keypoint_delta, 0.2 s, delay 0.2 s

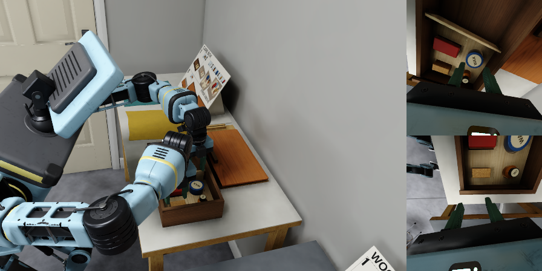R -31 774 749, 0 100 0, 88 0 47, 49. L 31 799 919, 4 100 -8, 89 0 47, 42. Base. Camera 920, 4 58 82, 100 -7 0

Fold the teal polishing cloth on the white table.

R517501546497500538504499463 L528490542499501476485502544
